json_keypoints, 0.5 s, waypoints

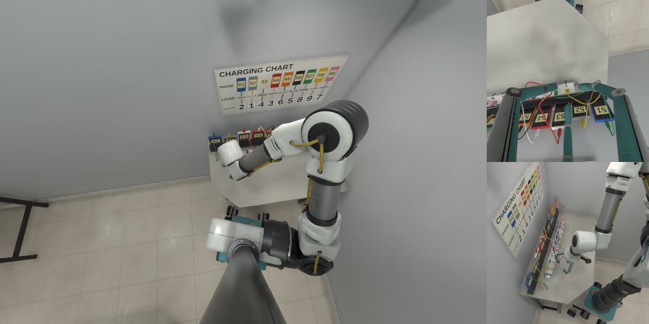R 364 114 206, 27 3 -96, 35 93 13, 50, tips 0 -31 200, 27 16 199, -27 16 200. Base. Camera 36 8 1078, 35 7 -93, 20 -98 0
{"arm": {"points": [332.2, 110.8, 321.5, 351.9, 81.9, 201.5, 376.6, 146.9, 210.4], "thumb": [0.0, -31.3, 199.8], "index": [27.4, 15.8, 199.3], "middle": [-27.1, 15.8, 199.9]}, "base": [0.0, 0.0, 0.000]}

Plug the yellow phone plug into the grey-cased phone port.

{"arm": {"points": [287.8, 88.3, 267.5, 321.6, 63.1, 149.8, 345.0, 127.8, 163.6], "thumb": [0.0, -31.9, 199.8], "index": [27.5, 15.9, 199.3], "middle": [-27.1, 15.9, 199.8]}, "base": [-0.4, 0.1, 0.000]}
